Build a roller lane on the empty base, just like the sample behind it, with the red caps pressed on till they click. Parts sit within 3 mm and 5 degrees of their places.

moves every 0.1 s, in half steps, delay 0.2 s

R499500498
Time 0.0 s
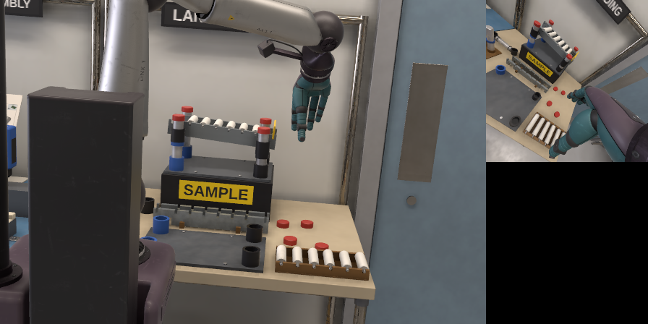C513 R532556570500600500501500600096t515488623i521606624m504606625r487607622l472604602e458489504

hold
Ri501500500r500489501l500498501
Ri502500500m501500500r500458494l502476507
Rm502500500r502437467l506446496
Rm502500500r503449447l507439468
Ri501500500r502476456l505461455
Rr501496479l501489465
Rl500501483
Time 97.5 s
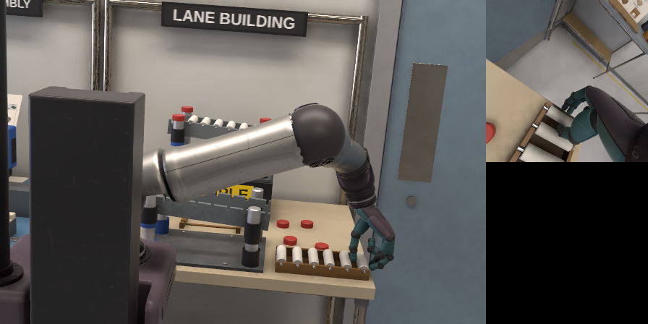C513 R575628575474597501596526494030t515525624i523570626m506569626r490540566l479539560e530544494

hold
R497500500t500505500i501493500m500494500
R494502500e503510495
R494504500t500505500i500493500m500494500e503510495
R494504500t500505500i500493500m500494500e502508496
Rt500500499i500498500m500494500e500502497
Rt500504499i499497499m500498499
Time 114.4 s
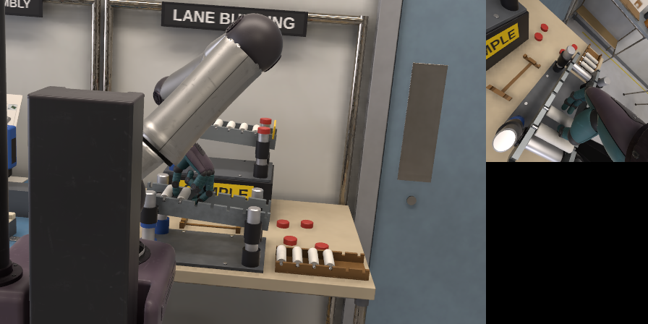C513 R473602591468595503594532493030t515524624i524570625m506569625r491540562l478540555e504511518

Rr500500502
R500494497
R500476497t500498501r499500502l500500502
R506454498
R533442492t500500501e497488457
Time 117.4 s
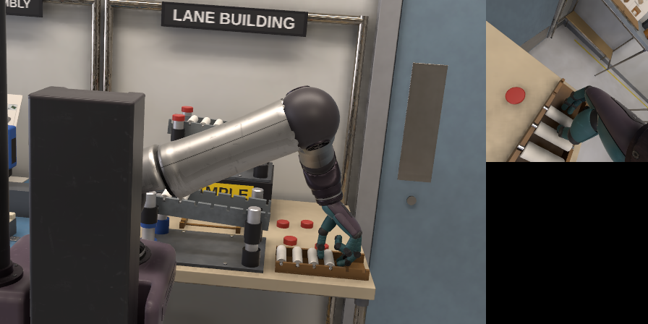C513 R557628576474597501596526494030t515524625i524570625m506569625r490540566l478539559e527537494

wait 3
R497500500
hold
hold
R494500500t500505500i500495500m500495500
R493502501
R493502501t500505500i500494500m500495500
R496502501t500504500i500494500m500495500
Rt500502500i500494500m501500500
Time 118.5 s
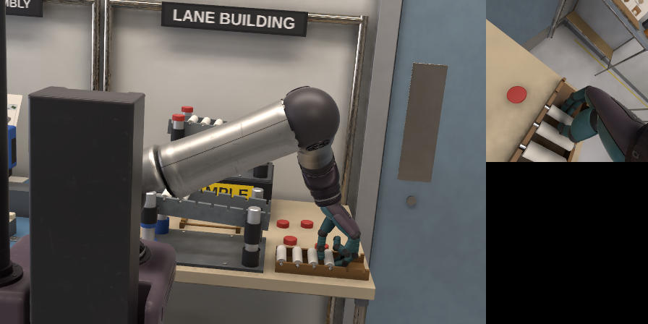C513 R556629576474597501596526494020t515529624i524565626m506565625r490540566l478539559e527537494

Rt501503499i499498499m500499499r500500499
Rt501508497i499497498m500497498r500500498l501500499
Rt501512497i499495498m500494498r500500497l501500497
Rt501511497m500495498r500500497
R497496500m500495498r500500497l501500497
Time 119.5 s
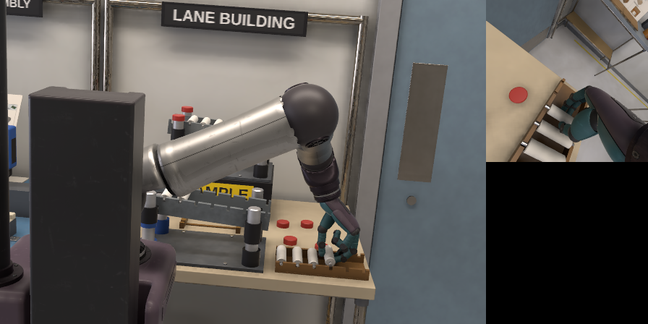C513 R556625577474597501596526494017t515531624i524563625m507564625r490540561l479540555e526536494

R428382512500500503500e459438493
R407394518r500501498l500501498e457440500
R388410521e459444504
R375430524501498504500e461450513
R366442526r500501499e463454519
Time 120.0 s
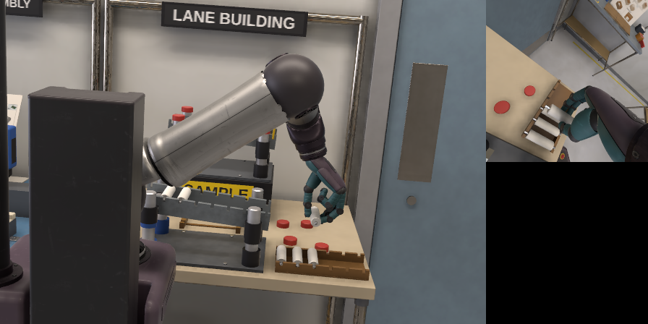C513 R544603579473596502596527494017t515531624i524563625m507563625r490541557l478541552e519525492

R362454524500500506500e466460525
R359462527500500506500e468464530
R358466526e468468536
R358470526500500506500e469470540
R358478526e471472546
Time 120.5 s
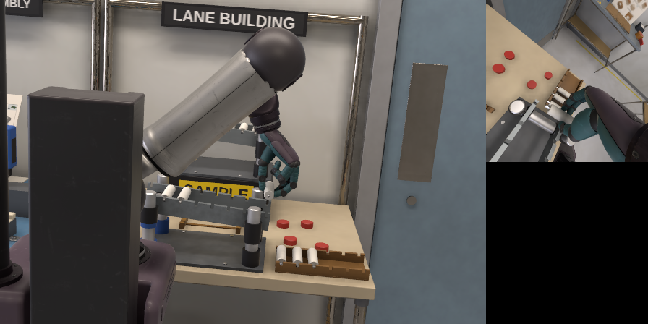C513 R514591585471596502595529494017t515531624i524563625m507563625r490542556l478541551e510514497

R361488526500500506500e472476553
R368508525e479484561
R381530521e484494564
R414548514500498503500
R448556508
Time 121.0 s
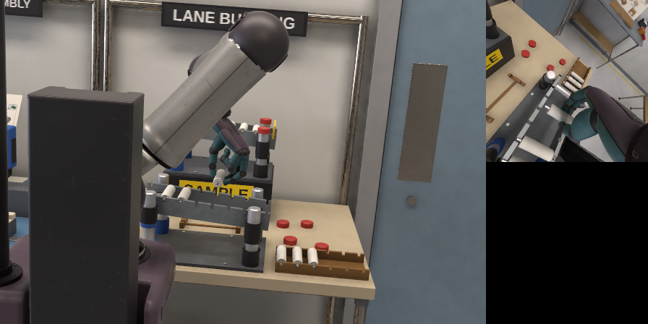C513 R489590590469595502595531494017t515531624i524563625m507563625r490542556l478541551e506510505

R479542503
R494524500501500502500
R499506498
hold
hold
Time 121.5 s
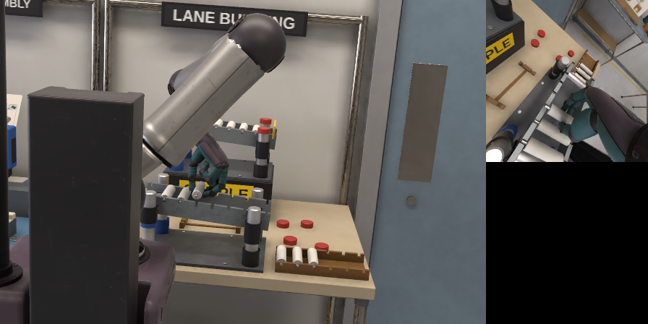C513 R481598591468595502594532495017t515531624i524563625m507563625r490542556l478541551e505511513

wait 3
R502500499
hold
hold
R500498497
hold
hold
R500508497498502501500
R500518497497502500500
R500526497t502510497r500501499e510512515
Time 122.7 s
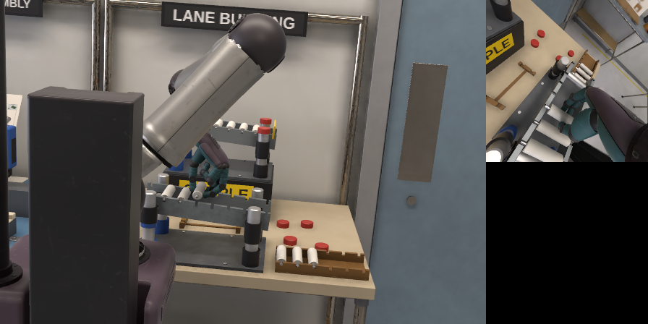C513 R481598591468595502594533495017t515531624i524563625m507563625r490542556l478541551e505511513

R500526497
R499518496
hold
hold
R499500498
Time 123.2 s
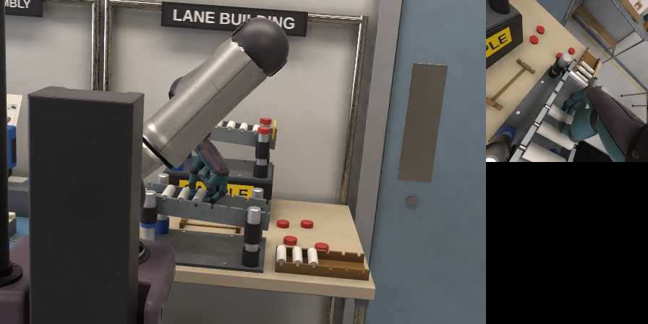C513 R481602591467595501594533493017t515531624i524563625m507563625r490543556l478541551e507512515

hold
hold
R502498499t501505499i500497500m500498500
R503498497t500501500i500500501m500499500
R506498498t500498500i500502500m500502500
R506496498t500496500i500504500m500504500
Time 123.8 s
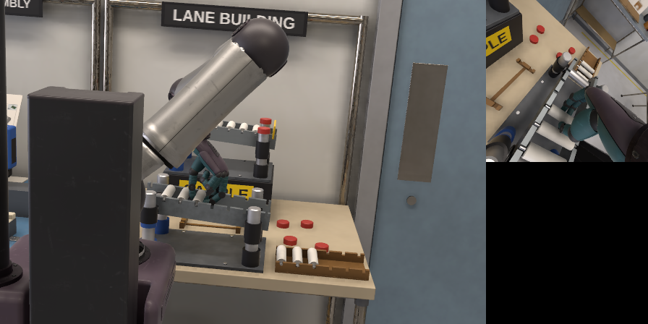C513 R481603591468595501594532493017t515531624i524563625m507564625r490543556l478541551e507512515

R503478497i500505499m500505499
R506456498t500498500m500503500
R527442492r500500501l500500501e494486463
R558442484502500499500t500498500r500498504l500500503e501492449
R592460478500500497500m500501500r500499504l500499503e511502440
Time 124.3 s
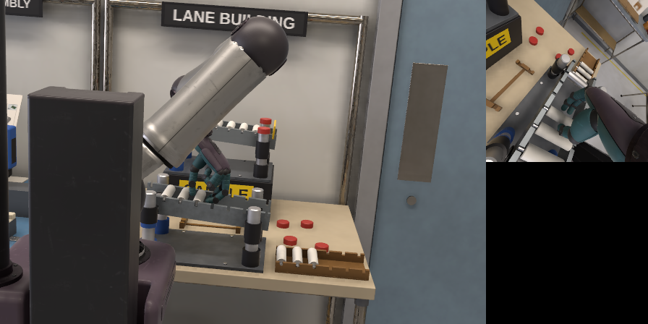C513 R482600591468595501594532493027t515526624i524568625m507568625r490543556l478541551e506511514

R614480472r500498506l501498505e517508437
R625498470500500497500r500499505l500499503e521516442
R630508469502500496500r500500504l500500503e525520446
R633514470500500494500r500500502l500500502e525524452
R631516468500500494500r500500502e526526459
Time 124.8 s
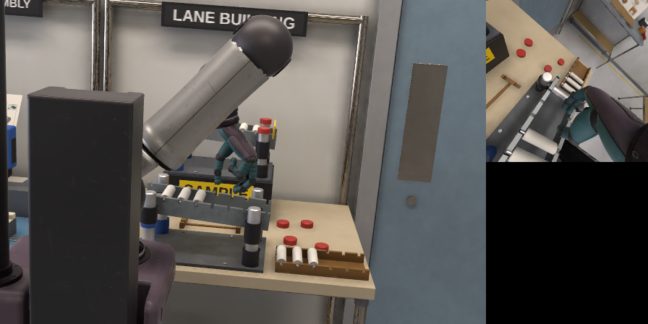C513 R499593587469595501595531493029t515525624i524569625m507569625r490540562l478540556e508511503

R628522471500500494500l501499502e527528464
R625528470e528530468
R621540472500500494500r500500501e530536477
R615552471e532540482
R601568476500500494500e535546488
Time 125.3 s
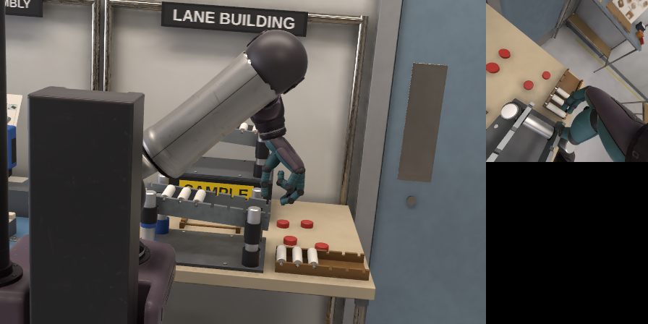C513 R526597582471596501596529494029t515525624i524569625m507569625r490540565l479539559e513517494

R585584479e537550494
R559598486i499500500e537550503
R535602491e533548511
R515596495e529542515
R503582497e523538514
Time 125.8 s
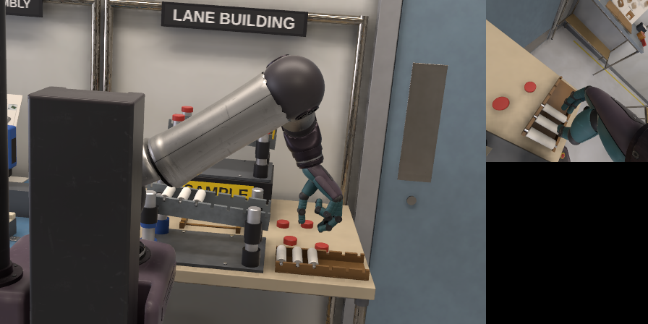C513 R546611577473596501596527494029t515525624i524569625m507569625r490540566l479539559e520526492

R499562498e518528511
R499542498e512520508
R499524498
hold
hold
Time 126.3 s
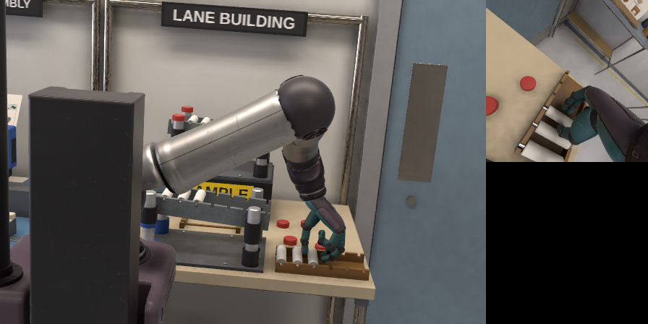C513 R548627577474596501596526494029t515525624i523569625m507569625r490540566l479539559e525533494

hold
hold
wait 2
R497498500
hold
hold
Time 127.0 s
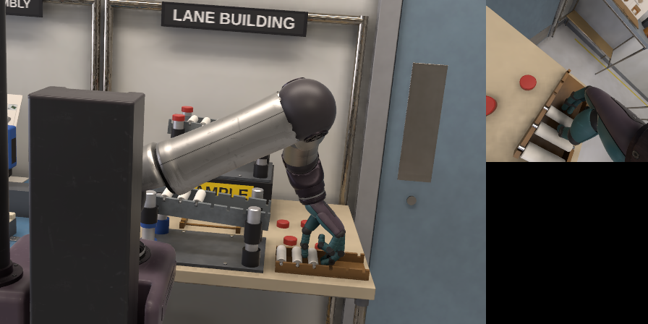C513 R548628577474597501596526494029t515525624i523569625m507569625r490540566l479539559e526534495

R494500500t500505500i500496500m500496500
R493502501
Ri500496500m500496500
R494502500t500504500i500496500m500496500
Rt500504500i500496500m500496500
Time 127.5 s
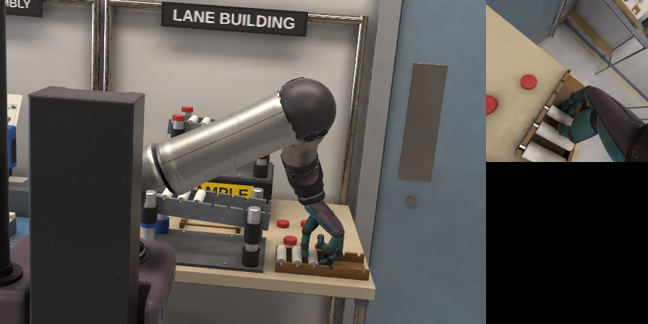C513 R547629577474597501596526494021t515529624i523565625m507566625r490540566l479539559e526534495

R496500498t500499500i500498500m500495500
Rt500503499m499499499
Rt501508498i500497499m499498499r500500498l500500498
Rt501512497i499496499m499496498r500500497
R497496500i499495498m500495498l501500497
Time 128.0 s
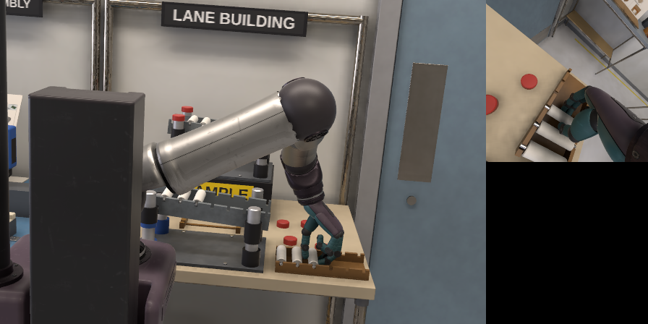C513 R547629577474597501596526494019t515530624i524564625m506564625r490540566l479539559e526534495

R497478500i499494498m500494498r500500497
R496454498r500500497l501501497
R490420501e477464486
R481394503r500500497l500500498e470454484
R464382507l500500498e463448485
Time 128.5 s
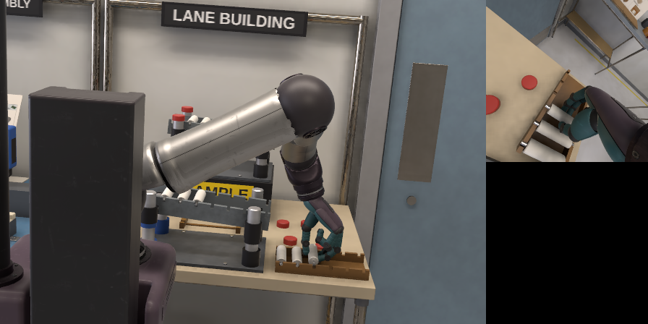C513 R547625577474597501596526494017t515531624i523563625m506564625r491540561l479540555e525533495

R444380512r499500497l500500498e460442490
R419390517500500503500e457444500
R402404522e458448507
R388422526500500506500r500501499l500501499e461454516
R379438528500500506500e464460523
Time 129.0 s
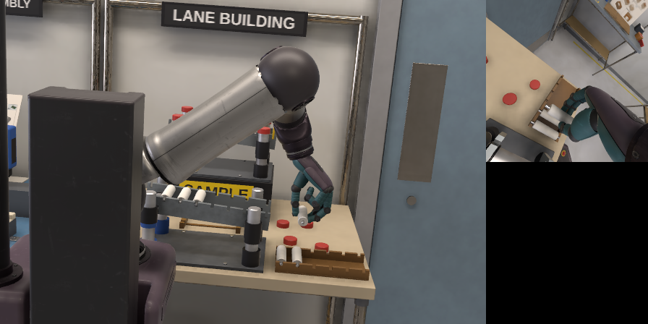C513 R538602579474596502596526494017t515531624i523563625m506563625r490540558l479540552e517522492

R372450529500500506500e467464529
R367458530500500506500r500501499l500501499e471468533
R365468530500500506500e473472539
R367478530500500506500e476476545
R376504528500500506500r500501499e482486553
